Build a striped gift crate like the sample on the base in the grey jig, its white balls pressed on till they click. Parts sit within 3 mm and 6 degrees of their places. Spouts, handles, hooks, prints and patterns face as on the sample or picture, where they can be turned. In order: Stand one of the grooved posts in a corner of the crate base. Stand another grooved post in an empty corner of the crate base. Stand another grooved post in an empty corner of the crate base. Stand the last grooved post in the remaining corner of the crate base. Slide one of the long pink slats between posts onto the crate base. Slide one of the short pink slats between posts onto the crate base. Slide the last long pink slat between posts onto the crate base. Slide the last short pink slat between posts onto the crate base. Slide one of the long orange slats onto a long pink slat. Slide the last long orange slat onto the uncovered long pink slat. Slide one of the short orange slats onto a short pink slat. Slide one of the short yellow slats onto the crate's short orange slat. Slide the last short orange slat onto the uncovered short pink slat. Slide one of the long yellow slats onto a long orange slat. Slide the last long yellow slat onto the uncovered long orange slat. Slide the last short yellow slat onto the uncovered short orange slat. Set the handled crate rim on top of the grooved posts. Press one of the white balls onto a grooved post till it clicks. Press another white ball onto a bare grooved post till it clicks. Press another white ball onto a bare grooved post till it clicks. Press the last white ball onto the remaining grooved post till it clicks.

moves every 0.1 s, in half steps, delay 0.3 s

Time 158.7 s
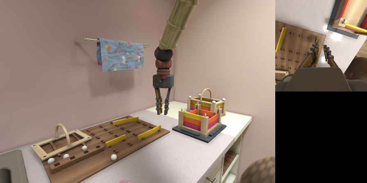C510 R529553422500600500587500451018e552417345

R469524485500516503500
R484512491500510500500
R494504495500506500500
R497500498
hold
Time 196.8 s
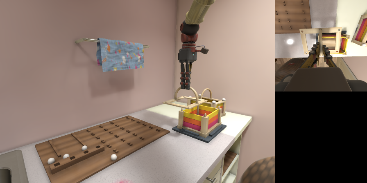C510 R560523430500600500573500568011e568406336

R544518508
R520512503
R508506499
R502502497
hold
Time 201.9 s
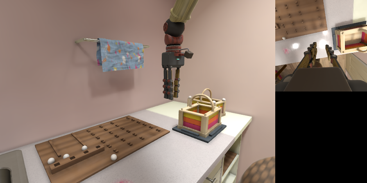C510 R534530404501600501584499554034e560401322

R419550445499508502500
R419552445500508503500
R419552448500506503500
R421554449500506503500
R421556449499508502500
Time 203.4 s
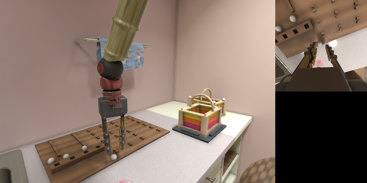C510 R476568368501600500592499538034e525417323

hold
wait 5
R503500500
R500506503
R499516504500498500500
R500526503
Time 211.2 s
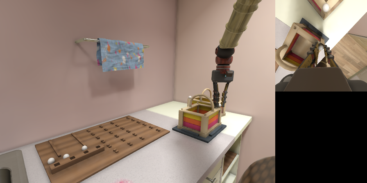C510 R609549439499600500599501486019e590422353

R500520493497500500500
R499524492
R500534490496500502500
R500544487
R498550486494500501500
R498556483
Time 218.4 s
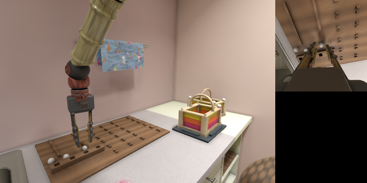C510 R443569384500600500585500552035e507433332

R503522500
R503510500
hold
hold
R503496500
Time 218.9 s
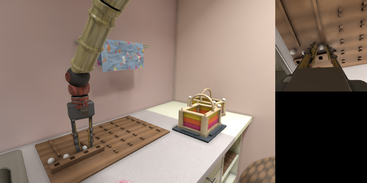C510 R443576383500600500585500553035e505437334

hold
hold
hold
hold
hold
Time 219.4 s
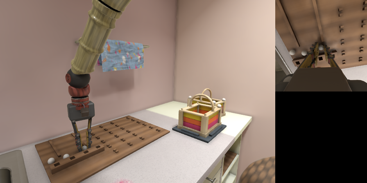C510 R443577383500600500585500553020e505437334

R503482500
R504466501
R514444505500498500500
R529430511
R549422524500496500500
R567422534498494499500
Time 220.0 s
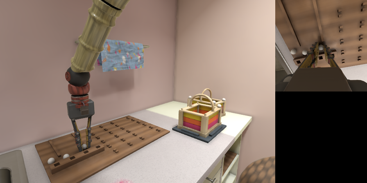C510 R443574384500600500585500553020e506435333

R579430541498492499500
R584436545498492499500
R588442545500490497500
R593446546501490498500
R594450547501490498500
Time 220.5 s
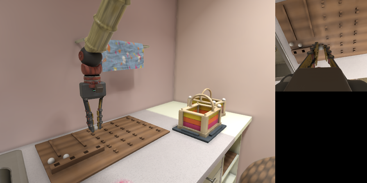C510 R456556390499600500582501557020e518423332

R595452546500492497500
R596454549500492497500
R596458549500490500500
R596460551500490500500
R596460551501490498500
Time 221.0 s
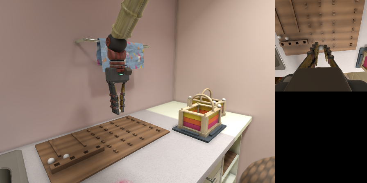C510 R479542402500600500577500564020e532414333

R597464550500490497500
R599468548501490498500
R599470548501490498500
R597472550501490498500
R597474550501490498500
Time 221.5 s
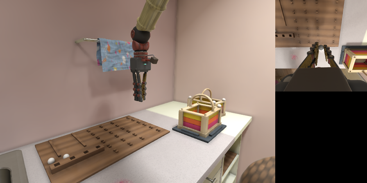C510 R504532416500600499571501571020e545410335

R599478551501490498500
R599480551501490498500
R599484548500490497500
R599486548501490498500
R599492548501490498500
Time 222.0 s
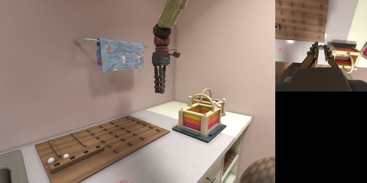C510 R530526430499600500564501577020e556409339

R599498548501492498500
R599504548501490498500
R596510549501490498500
R594518547501490498500
R591532545501490498500
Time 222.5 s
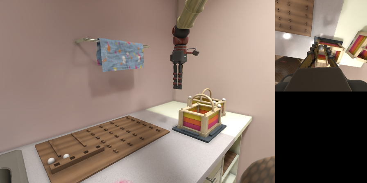C510 R553524442500600499557501582020e566413348

R586544542501492498500
R571554532501494498500
R552558524503494500500
R530546513
R514530505
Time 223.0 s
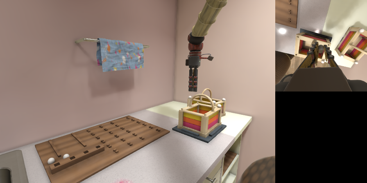C510 R579530456500600499550501587020e577423359

R504512501501500498500
R502506497
hold
hold
hold
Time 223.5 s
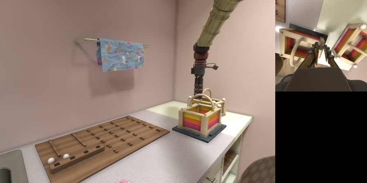C510 R589542461500600500547500588020e581431365

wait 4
R500496497
hold
hold
R500500497
R500506497
R500510497
R501510498
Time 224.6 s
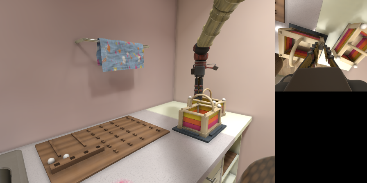C510 R589543461500600499547500588020e581431365

R501510498
R501510498
R500510497
R500510497
hold
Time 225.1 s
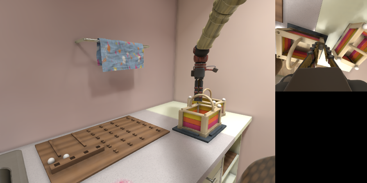C510 R589546462500600499547500588020e581433366

hold
hold
hold
R499504494
R500514493499500502500
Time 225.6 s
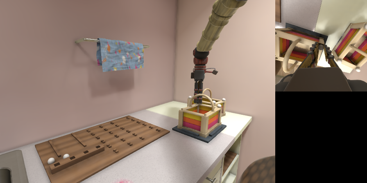C510 R590549462500600500547500588020e581434367

R500520493
R502526491497500500500
R501536488
R501546488494500501500
R502552487
R502560484
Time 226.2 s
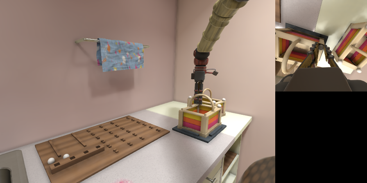C510 R590550462499600500547500588020e581435368

R502562484
R502560484
R502554487
R502544487
R500528490498500499500
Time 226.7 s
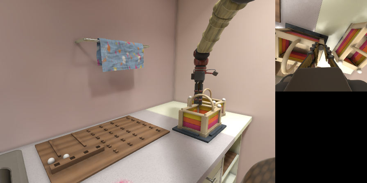C510 R590550462499600499547501588019e582437369

R500512493500500500512
R499502494500500500500
R501494496
R501492496
hold
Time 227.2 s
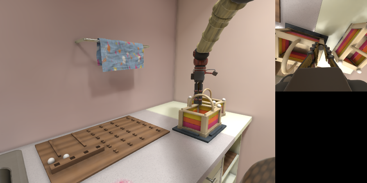C510 R589550462500600499547501588019e581436369

hold
hold
hold
hold
R500494497
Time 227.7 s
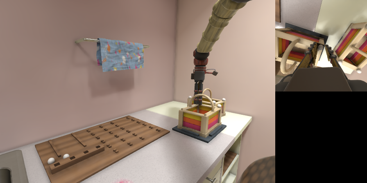C510 R590550462500600499547501588031e581435368

R500482497
R498464496
R492438491
R482420487501502498503
R461418476501504498500
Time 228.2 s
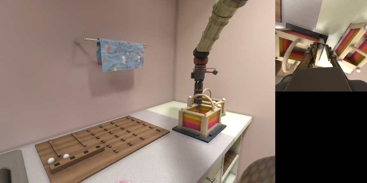C510 R589548462500600499547501588032e581434367

R441432462500506500500
R421450452499508502500
R410464446499510502500
R403480443500510500500
R403488443500510500500
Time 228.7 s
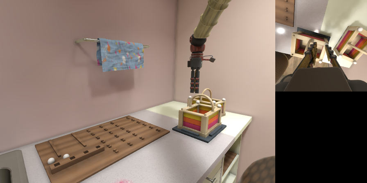C510 R580531456500600500550500587032e577423359

R402498440499510502500
R403502443499510502500
R402506440499510502500
R404510441499510502500
R404512441499510502500
